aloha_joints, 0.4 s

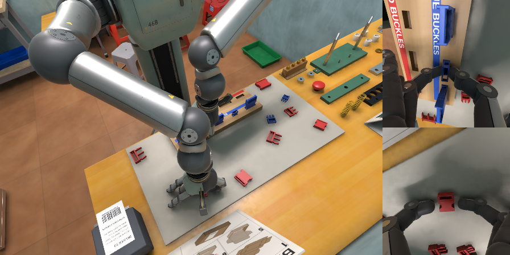R joints 104 18 -128 74 -60 21 -104, 632 -176 9, 0 0 -100, -34 -94 -1, 32, tips 0 -26 129, 23 102 129, 0 24 130, -23 102 129. L joints 105 0 -112 88 -66 27 -2, 457 -68 57, -19 -6 -98, 98 -2 -19, 4, tips 0 10 144, 23 -84 143, 0 -11 146, -23 -78 146. Torso joints 656. Base. Camera 841 -244 646, -56 20 -80, 48 87 -12
[1.838, 0.007, -1.950, 1.540, -1.146, 0.467, -0.028, 0.03, 0.000, 0.010, 0.144, 0.023, -0.084, 0.143, 0.000, -0.011, 0.146, -0.023, -0.078, 0.146, 1.812, 0.320, -2.232, 1.287, -1.055, 0.372, -1.808, 0.25, 0.000, -0.026, 0.129, 0.023, 0.102, 0.129, 0.000, 0.024, 0.130, -0.023, 0.102, 0.129, 0.656, 0.000, 0.000, 0.000]

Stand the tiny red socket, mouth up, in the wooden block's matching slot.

[1.845, -0.013, -1.951, 1.560, -1.155, 0.427, 0.005, 0.00, 0.000, -0.017, 0.128, 0.023, -0.088, 0.140, 0.000, 0.034, 0.111, -0.023, -0.077, 0.146, 1.810, 0.318, -2.232, 1.283, -1.053, 0.374, -1.810, 0.23, 0.000, -0.023, 0.129, 0.023, 0.102, 0.129, 0.000, 0.021, 0.130, -0.023, 0.102, 0.129, 0.655, 0.000, 0.000, 0.000]
